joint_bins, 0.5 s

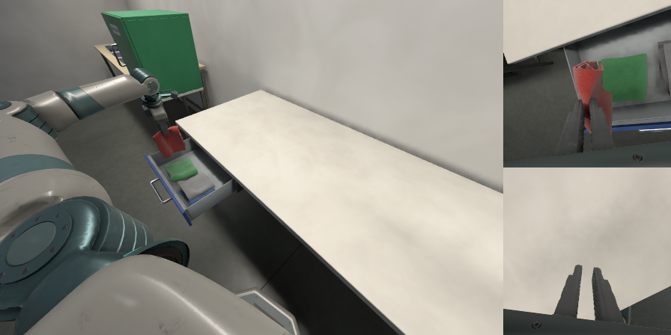R joints 129 62 -125 111 -74 85 -83, 527 -402 1002, 0 0 -100, -82 -58 0, 18. L joints 98 89 -99 90 73 -83 -21, 484 764 904, 12 28 -95, -38 -87 -31, 10. Torso joints 639. Base. Head 32 46. Camera 122 44 1366, 59 37 -72, 53 -85 0

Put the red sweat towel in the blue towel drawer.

128 128 128 128 128 128 128 35 116 124 121 118 129 148 128 10 128 128 128 128 128 128
